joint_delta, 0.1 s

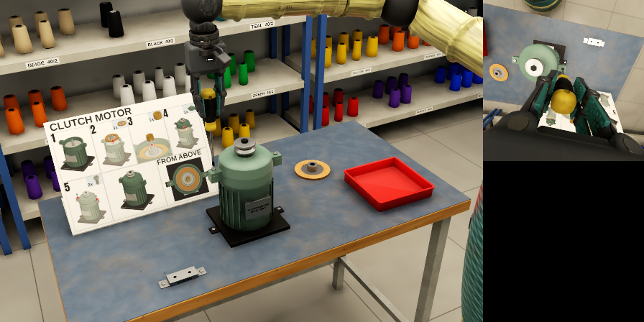R joints 106 18 88 82 104 95 -86, 795 72 363, -1 0 -100, 49 87 0, 31. Torso joints 622. Base. Camera -16 837 882, 59 -63 -52, -74 -67 -3

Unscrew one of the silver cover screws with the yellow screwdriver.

R515498478496517485754469 B500500500
